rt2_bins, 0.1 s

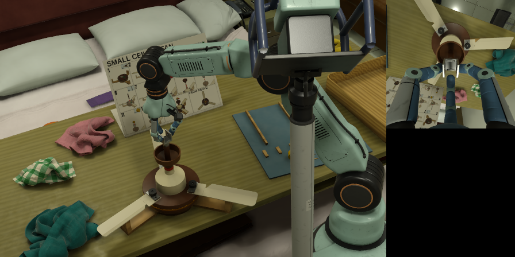R 406 381 283, 0 -1 -100, 24 97 -1, 22, tips 0 -23 146, 18 13 146, -10 6 142. Base. Camera -707 728 1290, 70 -28 -65, -42 -91 -6

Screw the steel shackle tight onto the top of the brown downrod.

0 128 126 128 128 128 83 244 128 128 128 128 128 128 128 128 128 128 128 128
